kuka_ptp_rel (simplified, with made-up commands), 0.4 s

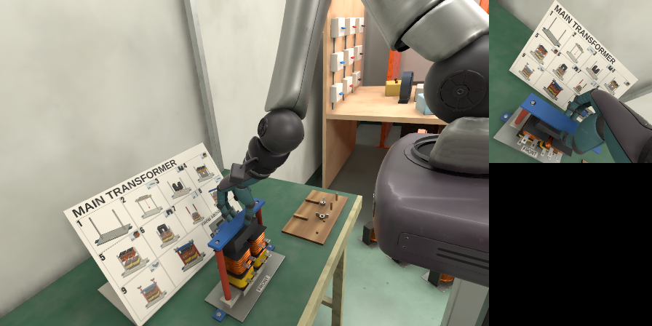R joints 20 45 40 135 44 -43 -44, 424 96 187, -1 0 -100, 100 -1 -1, 25, tips 15 26 124, 24 66 125, 6 66 125, -10 43 56, -22 42 51. Torso joints 841. Base. Camera 111 461 539, 55 -73 -42, -82 -55 -12

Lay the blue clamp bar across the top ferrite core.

PTP_REL {A1 -0.28, A2 1.93, A3 -0.60, A4 -0.37, A5 -1.58, A6 -1.22, A7 0.73}
GRIP(10.4)
